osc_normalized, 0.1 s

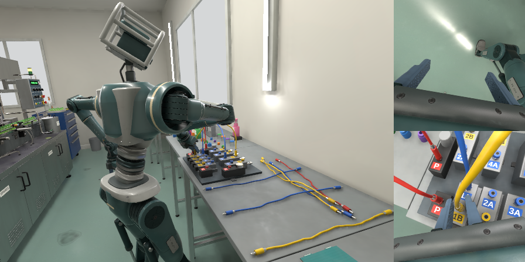R 439 68 935, 62 -1 -78, 0 -100 2, 23. L 89 404 791, 0 -2 -100, 0 -100 2, 110. Base. Camera -429 -783 1332, 70 67 -22, 68 -73 -6

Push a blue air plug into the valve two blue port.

[-0.072, -0.013, 0.082, 0.000, 0.040, -0.007, 0.57, 0.000, 0.000, 0.000, 0.000, 0.000, 0.000, -1.00, 0.000, 0.000, 0.000]
